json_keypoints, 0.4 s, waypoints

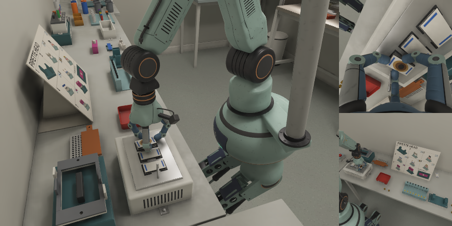R 320 167 80, -4 4 -100, 95 32 -3, 30, tips 0 -21 131, 21 12 132, -21 11 132. Base. Camera 351 721 587, -13 -80 -59, -99 16 0
{"arm": {"points": [324.8, 162.4, 199.6, 296.0, 158.8, 80.5, 343.1, 174.8, 79.0], "thumb": [0.0, -21.1, 131.4], "index": [21.2, 11.6, 131.8], "middle": [-20.7, 10.9, 131.5]}, "base": [0.0, 0.0, 0.000]}

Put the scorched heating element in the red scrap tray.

{"arm": {"points": [324.1, 161.0, 255.1, 302.6, 159.8, 135.8, 335.6, 171.2, 134.8], "thumb": [0.0, -19.6, 130.8], "index": [15.4, 9.4, 128.8], "middle": [-15.5, 8.5, 128.7]}}
